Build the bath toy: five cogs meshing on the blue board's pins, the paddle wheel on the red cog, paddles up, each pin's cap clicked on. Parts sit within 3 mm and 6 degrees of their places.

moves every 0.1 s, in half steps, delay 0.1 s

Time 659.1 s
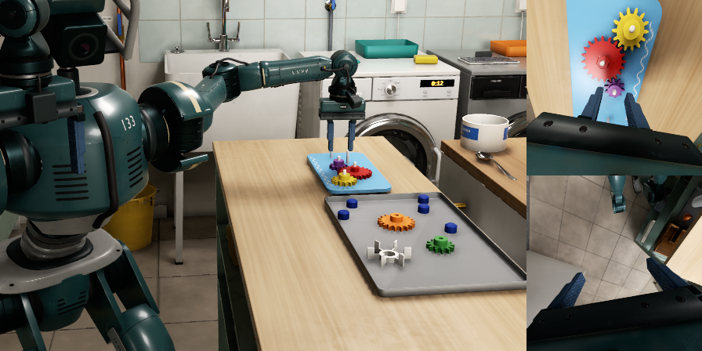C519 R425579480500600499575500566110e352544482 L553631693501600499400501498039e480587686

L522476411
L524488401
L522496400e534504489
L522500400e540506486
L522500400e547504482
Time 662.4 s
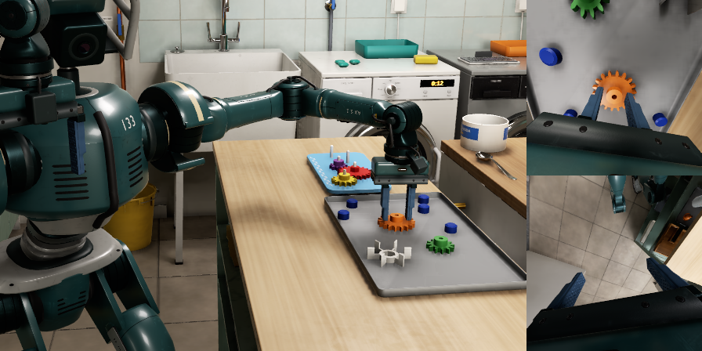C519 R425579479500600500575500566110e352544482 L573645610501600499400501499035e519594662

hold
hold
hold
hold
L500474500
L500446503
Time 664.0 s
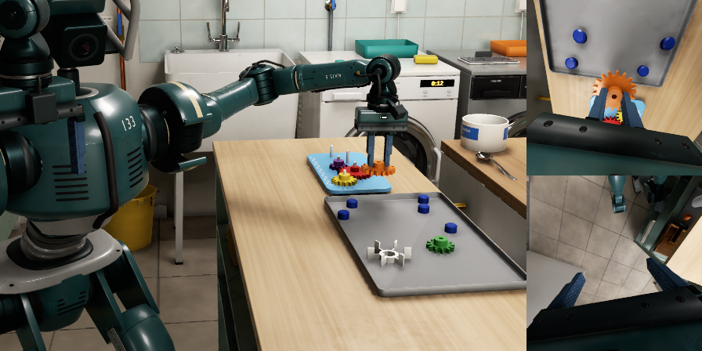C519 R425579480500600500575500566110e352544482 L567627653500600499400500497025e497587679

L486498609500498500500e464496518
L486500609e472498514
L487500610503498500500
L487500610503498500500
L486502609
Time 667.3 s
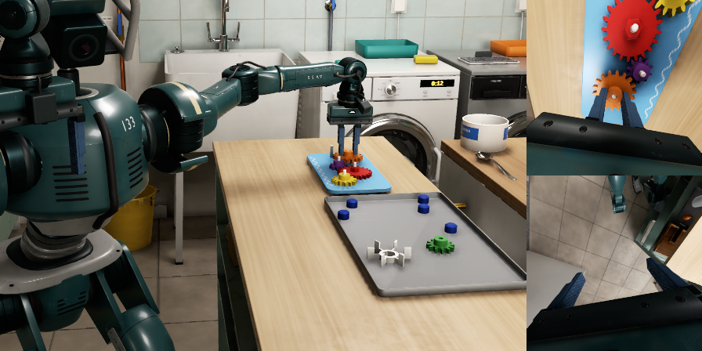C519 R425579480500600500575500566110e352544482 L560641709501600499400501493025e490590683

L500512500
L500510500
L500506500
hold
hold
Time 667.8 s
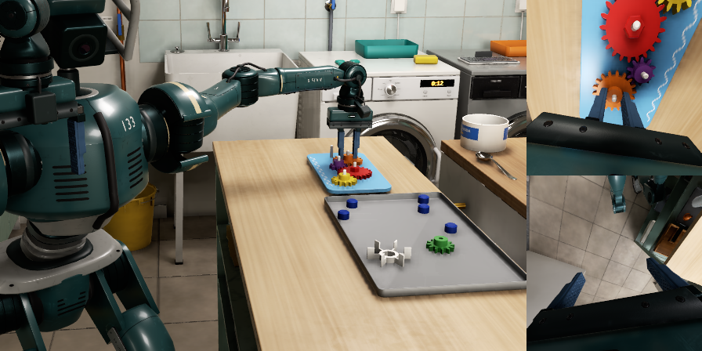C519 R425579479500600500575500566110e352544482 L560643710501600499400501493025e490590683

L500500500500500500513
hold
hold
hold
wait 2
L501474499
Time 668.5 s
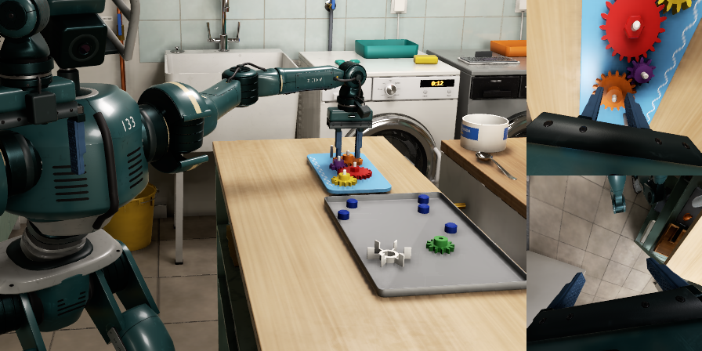C519 R425579480500600500575500566110e352544482 L560643710501600499400501493038e490590683

L501446496
L505438476e500482497
L509442452e499486499
L516458425e501490499
L521476404e506496497
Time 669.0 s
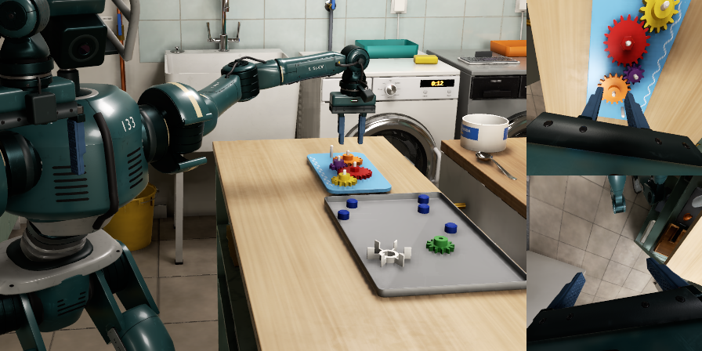C519 R425579480500600499575500566110e352544482 L562628699501600500400501494038e490586682

L524490393
L524498393
L524500393
L524500393
L524502393e540510481
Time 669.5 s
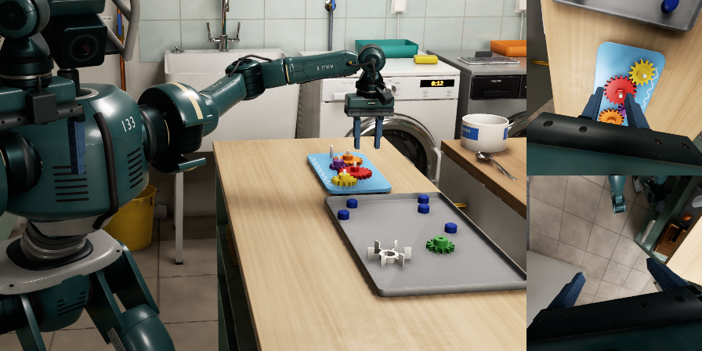C519 R425579480500600499575500566110e352544482 L569627670500600500400500494038e496586680

L524502393e544512476
L524500393e550512471
L521500393e551514467
L522502391
L524502393
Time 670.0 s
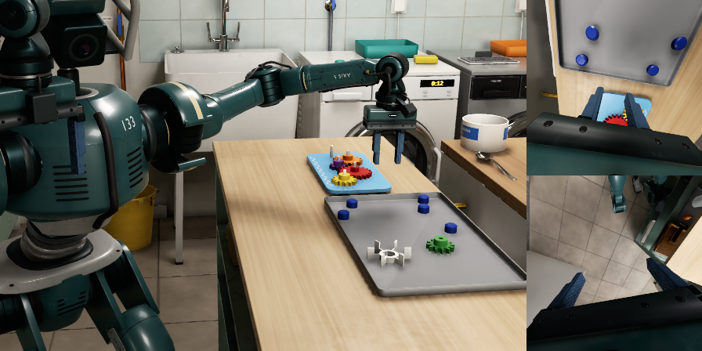C519 R425579480500600499575500566110e352544482 L575627643500600500400500493038e510590671

L524500393
L522500394
L522502391
L522502391
L524502393
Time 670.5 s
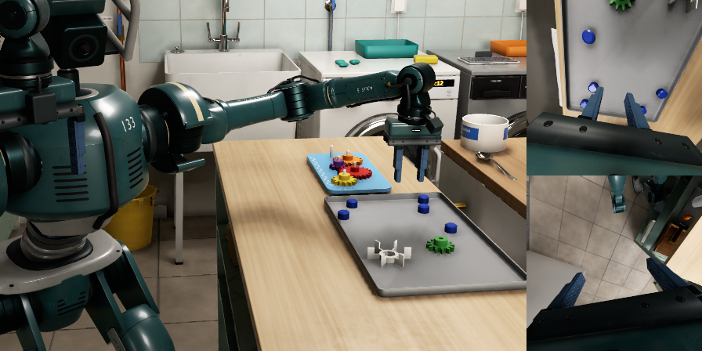C519 R425579480500600499575500566110e352544482 L582627610500600500400500493038e526596653

L522502394e545510420
L521510396
L520520400
L517536420
L512544446
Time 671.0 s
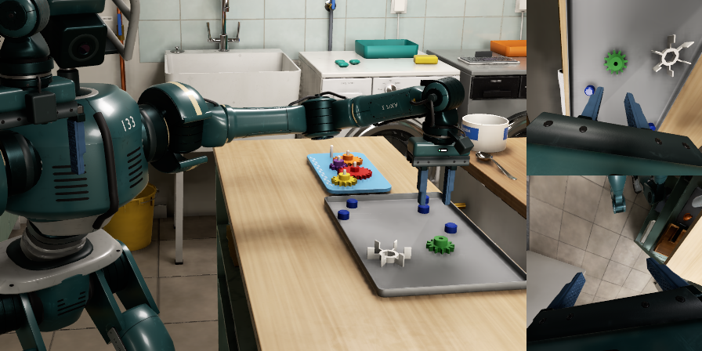C519 R425579479500600499575500566110e352544482 L587630584500600500400500494038e536599631

L506540475
L502528490
L500514497
hold
L500500500
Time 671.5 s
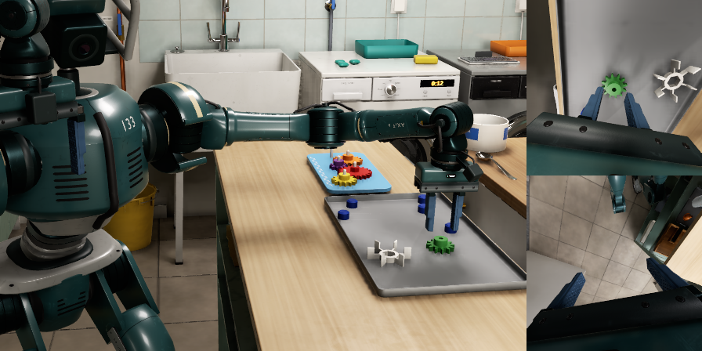C519 R425579479500600500575500566110e352544482 L589638579500600499400500493038e536602629

hold
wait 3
L500518500
L501534501500502500500
L500534503
L499522501
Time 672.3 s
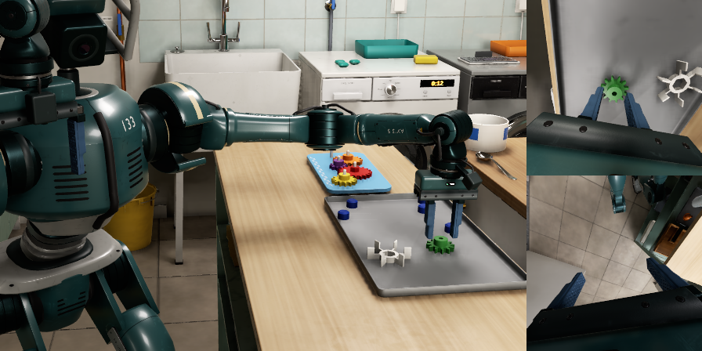C519 R425579479500600500575500566110e352544482 L589643579500600499400500494038e536603630

L500510500
hold
hold
L500500500500500500462
hold
hold
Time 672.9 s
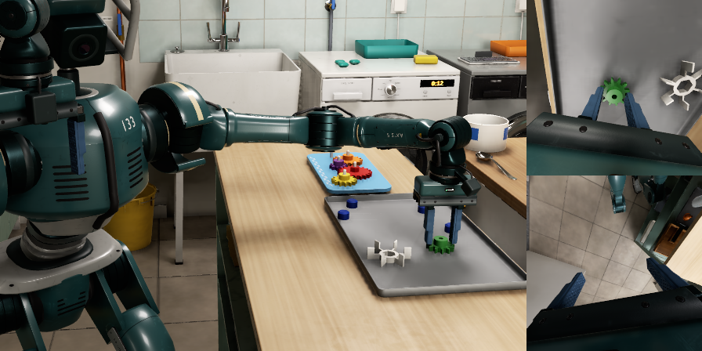C519 R425579480500600500575500566110e352544482 L589645579500600499400500494030e536604630

hold
hold
hold
L500474500
L500446503
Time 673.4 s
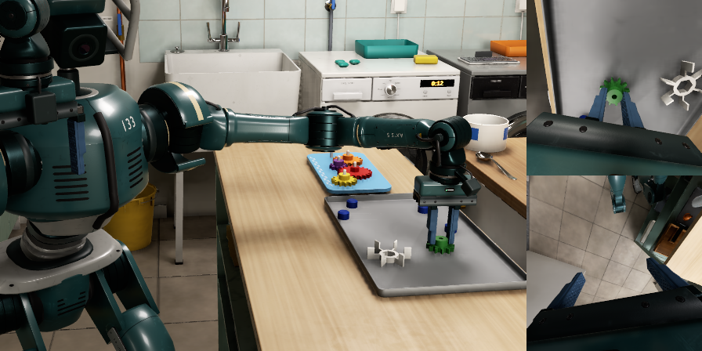C519 R425579480500600500575500566110e352544482 L589643579500600499400500494026e536603630

L496432518500498500500
L490436541
L482452571500496500500
L476470593499496501500
L475484603499496501500
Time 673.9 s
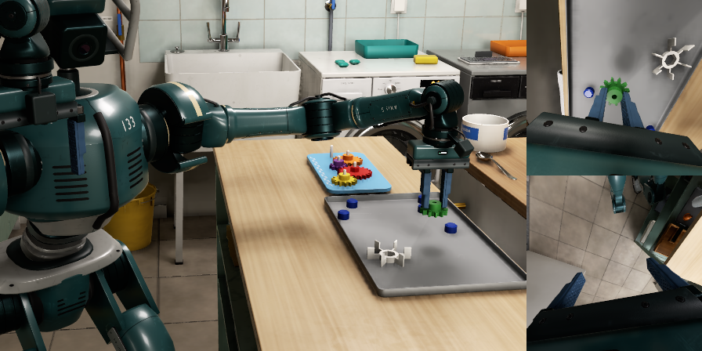C519 R425579479500600500575500566110e352544482 L585628594500600499400500492026e532598642

L473494604501496501500
L473498604501496501500
L472500606500496500500
L472500606500496500500
L473500604499496501500
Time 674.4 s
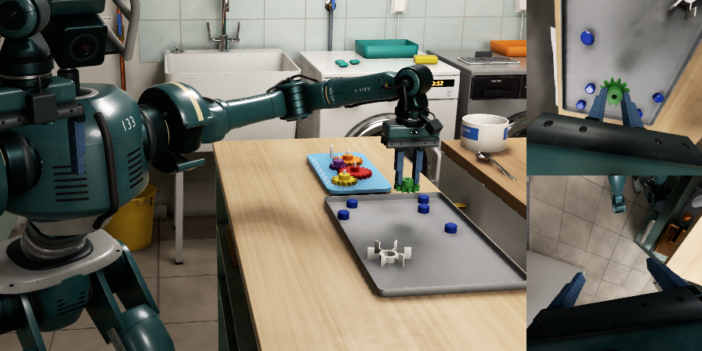C519 R425579480500600500575500566110e352544482 L577628623501600499401501488026e517592664

L473500604499496501500
L472498606500496500500e437480550
L472498606501496501500e439488543
L472498606501496501500e443490536
L475500606501496501500e446492530
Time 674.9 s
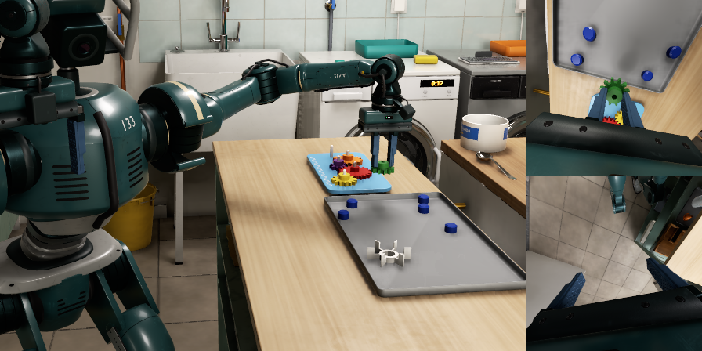C519 R425579480500600500575500566110e352544482 L569627652500600499401500484026e500587677

L473500604500496500500
L473500604501496499500
L472498606501496499500
L472498606501496501500
L472500606501496501500e473500510
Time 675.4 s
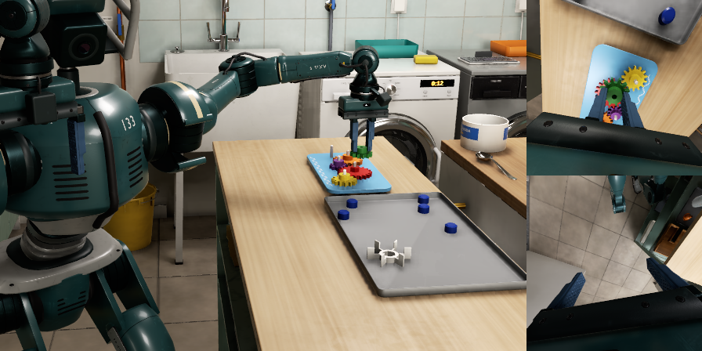C519 R425579479500600500575500566110e352544482 L560628685500600499402500480026e488584683

L473500604500496500500e480508508
L473498604501496499500
L472502606503496500500
L472504603501496501500
L476510587501496501500
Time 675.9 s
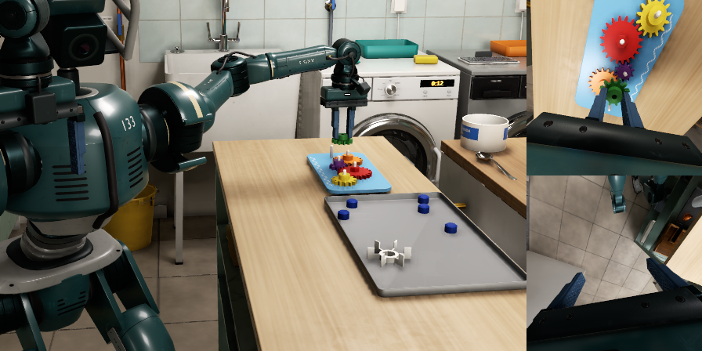C519 R425579479500600500575500566110e352544482 L553628711500600499403500477026e485584684

L482516568
L490518541501498499500
L496518521
L498512510
hold
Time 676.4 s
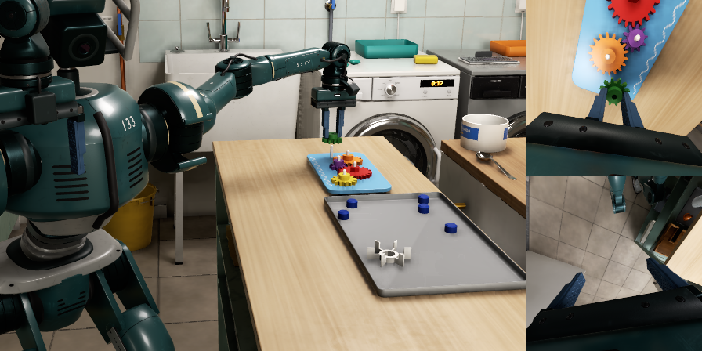C519 R425579480500600500575500566110e352544482 L551633722501600499403500475026e487586684

hold
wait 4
L499502499
L499504499
L500508500
L500510500
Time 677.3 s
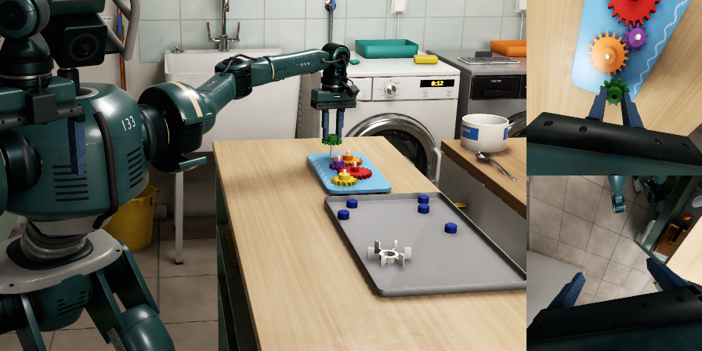C519 R425579479500600500575500566110e352544482 L550634721501600499403501475026e486586684

L501510499
L500510500
L500512500
L500512500
L501512499
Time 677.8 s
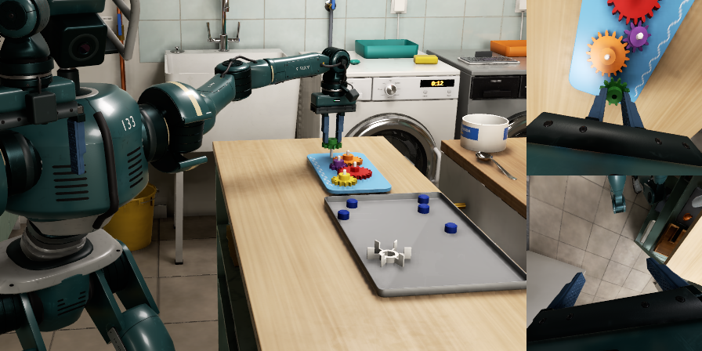C519 R425579480500600500575500566110e352544482 L551637721501600499403501475026e486587684

L501510499
L501510499
L501510499
L500512497
L500512497e500512503
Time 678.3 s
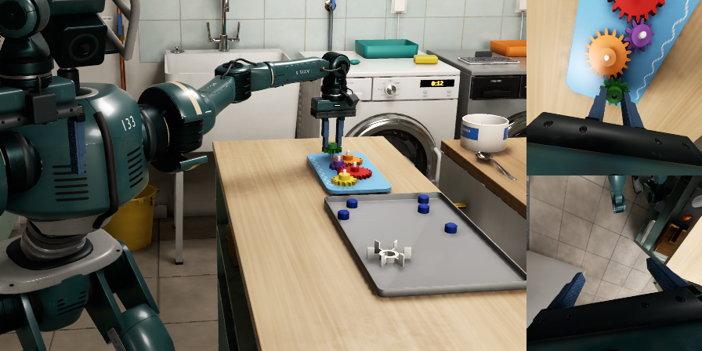C519 R425579480500600500575500566110e352544482 L551639721500600499403500475026e486589684

L501510499
L501510499
L501510499
L501510499
L500508497
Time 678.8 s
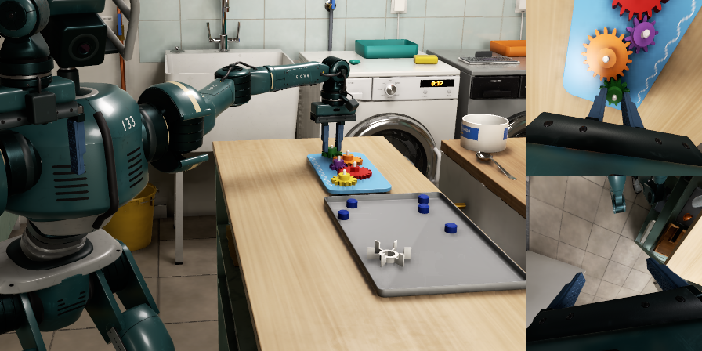C519 R425579480500600500575500566110e352544482 L551643721501600499403500475026e486591684

hold
hold
L501500499500500500513
hold
hold
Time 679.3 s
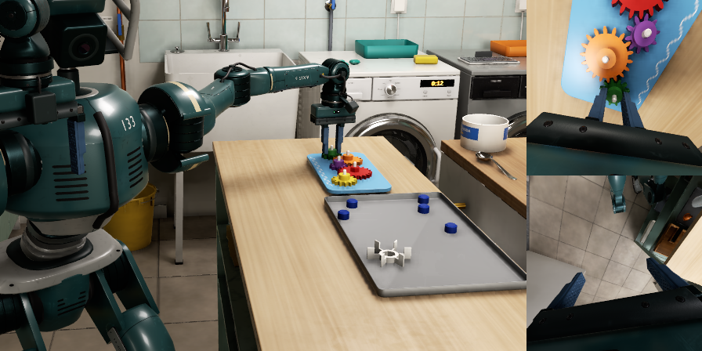C519 R425579480500600500575500566110e352544482 L551643721501600499403501475034e486591684

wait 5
L499500501
hold
hold
hold
L500472500
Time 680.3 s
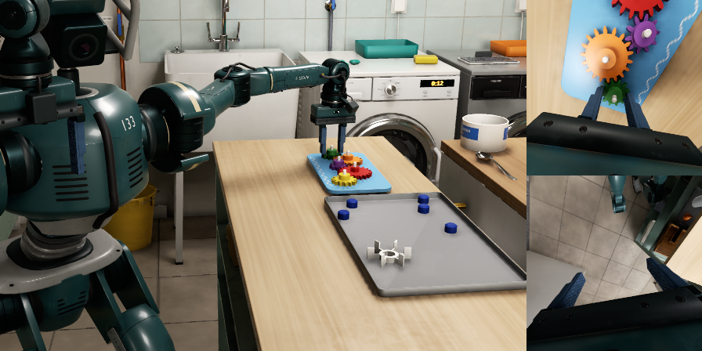C519 R425579480500600500575500566110e352544482 L551643721501600499403500475039e485591685

L500446497500498500500
L500438477500494500500
L505442453500490500500
L507458427500488500500
L507476404499486501540e474494505
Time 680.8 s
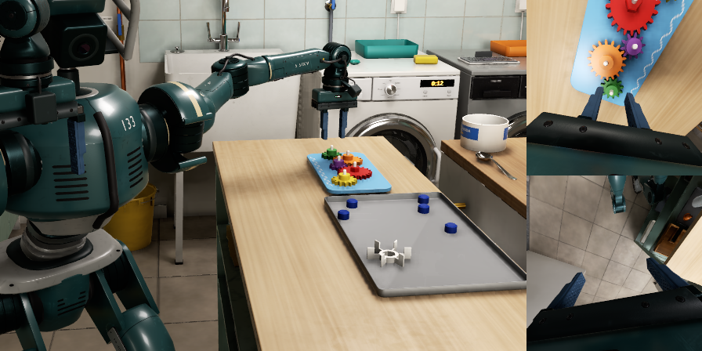C519 R425579480500600499575500566110e352544482 L551628712501600500405501469039e482584685

L507490395499484501540e483504505
L508496394499484499540e487504504
L507500393499484499540e496500501
L507500390497486500535e507502499
L508502391499486501500e516500496
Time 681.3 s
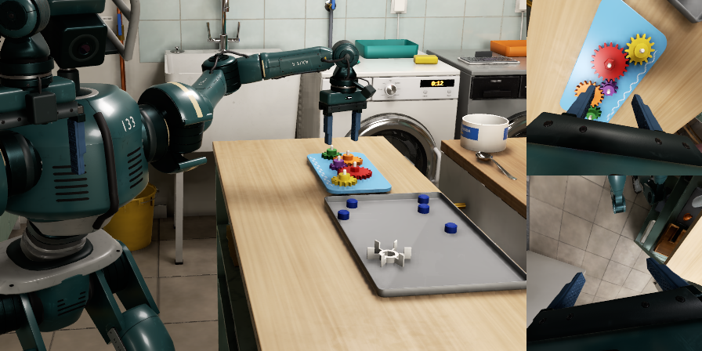C519 R425579479500600500575500566110e352544482 L553627685501600500410501456074e480584685

L507502393499484501500e524498493
L508502391497484500500e528502492
L507500393499486499500e533506490
L507500393500486500500
L507500393499484501500
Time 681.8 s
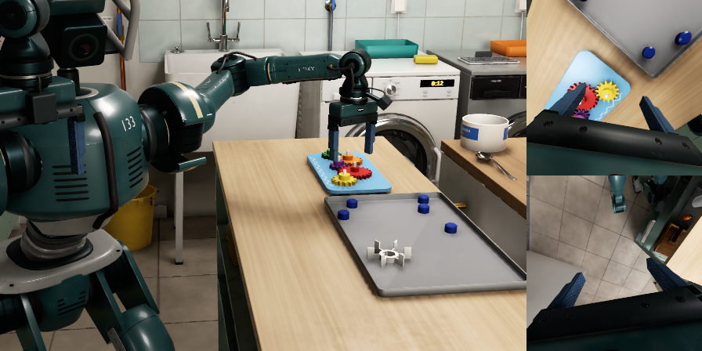C519 R425579480500600499575500566110e352544482 L555627655501600500417501444096e488584683

L507502393499484501500
L507502393499486499500
L507502393499486499500
L507500393499486501500
L507500393499484501500
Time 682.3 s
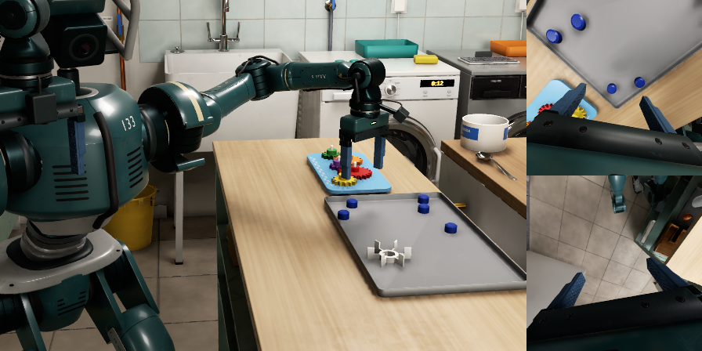C519 R425579480500600499575500566110e352544482 L557627625500600500426500433096e505587674

L507502393500484500500
L505502394500486500500
L505500394500486500500
L507500393500484500500
L507504393499484499500
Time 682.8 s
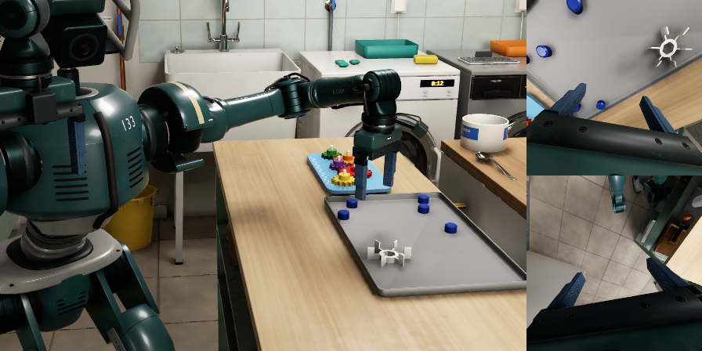C519 R425579480500600499575500566110e352544482 L559627596500600500437500423096e525596654

L507512395499486499500e548526414
L505522400500486500500e539520414
L504534421500488500500
L502544448499490499500
L502540473499494499500
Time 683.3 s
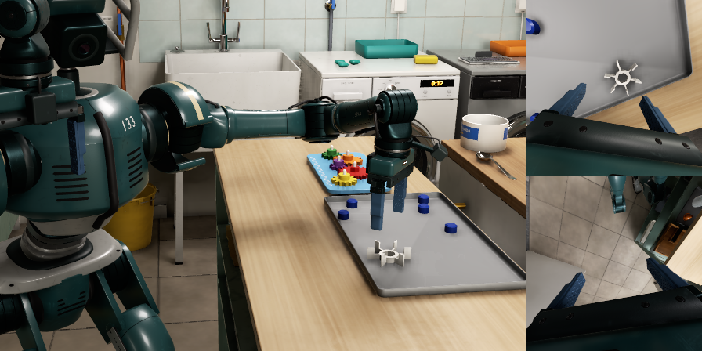C519 R425579479500600500575500566110e352544482 L561633570500600500448500415096e534602635

L502528490500496500500
L500514497
hold
hold
hold
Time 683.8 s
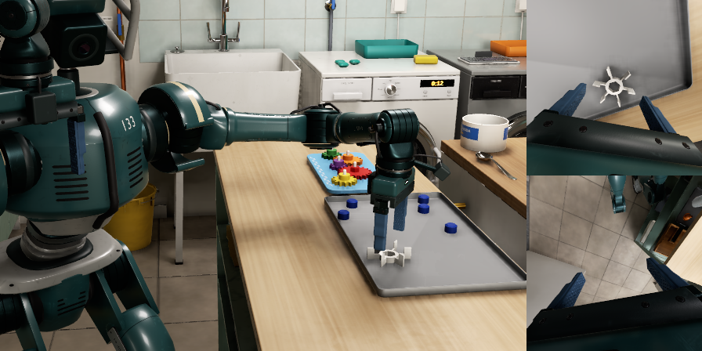C519 R425579479500600500575500566110e352544482 L561638568500600500450500413096e534603635

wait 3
L500518500
L501534501
L501532501
L500520500
L499510501
